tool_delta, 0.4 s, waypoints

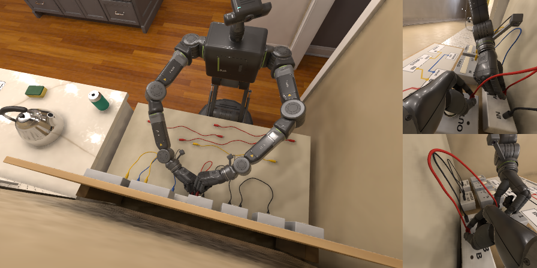R -83 970 125, 12 65 -75, 88 -42 -22, 0, tips 15 37 123, 16 57 125, 7 44 68, -10 40 60, -21 39 55. L -49 874 119, -46 64 -61, 88 42 -23, 0, tips 16 -37 123, 16 -58 126, 6 -44 67, -10 -40 59, -21 -40 54. Base. Camera 1013, -4 91 41, 100 4 0

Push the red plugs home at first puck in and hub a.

R488496509500500500500t506539477i509460473m500500495r500501497l500501497 L488506509500499500500t505460476i510543472m500500495r500498496l500499498 B500500500
